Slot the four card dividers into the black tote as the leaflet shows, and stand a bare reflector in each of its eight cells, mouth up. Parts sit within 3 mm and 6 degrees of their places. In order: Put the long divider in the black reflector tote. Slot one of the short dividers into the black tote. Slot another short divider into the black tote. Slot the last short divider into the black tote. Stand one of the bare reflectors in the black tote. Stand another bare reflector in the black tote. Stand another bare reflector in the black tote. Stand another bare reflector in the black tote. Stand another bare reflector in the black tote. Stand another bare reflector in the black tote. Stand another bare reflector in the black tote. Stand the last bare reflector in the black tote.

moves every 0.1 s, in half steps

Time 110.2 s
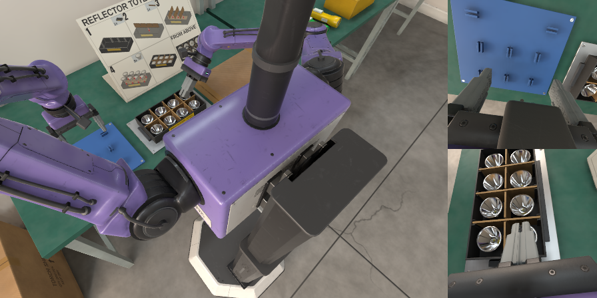C559 R465673415453571447425500566003e574626438 L403654354500600500573500569093e426549290

R517428516e518470504
R538420534500500500532e533464501
R562428556e554462495
R582440576500500500524e568466488
R594448587e569468484
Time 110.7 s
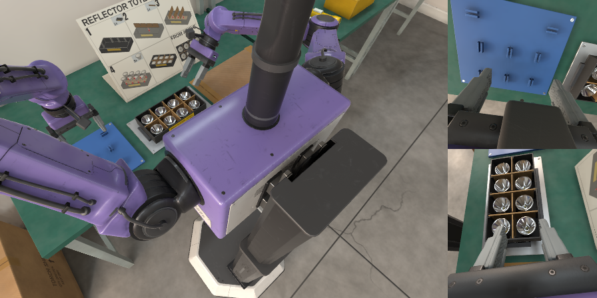C559 R473659423453571447425500567062e582619438 L402654353500600500573500569093e426549290

R598452590500500500523e565470481
R596454589e559474480
R586460579500498500509e544482483
R567470563e533484487
R545482540e516490493
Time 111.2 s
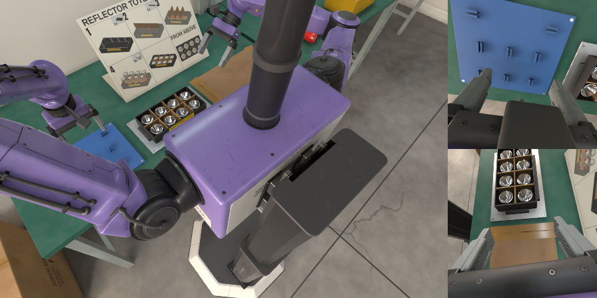C559 R491650440452571448425499567094e594615434 L403654354500600500573500569093e426549290

R524490521
hold
hold
hold
hold
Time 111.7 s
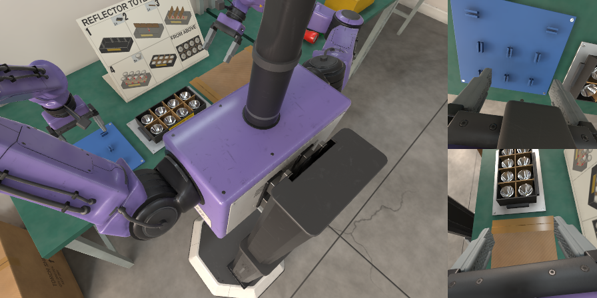C559 R494648443453571447425499566094e595614434 L403654354500600500573500569093e426548290

hold
hold
hold
hold
hold
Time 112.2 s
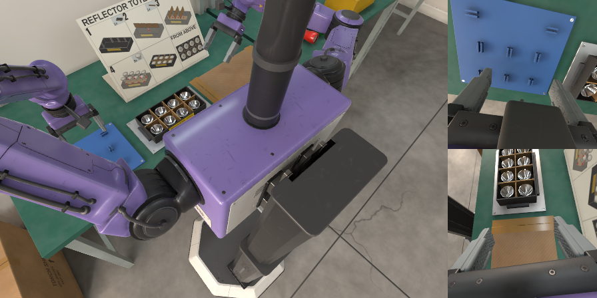C559 R494648443453571447425500566094e595614434 L403654354500600500573500569093e426548290

done
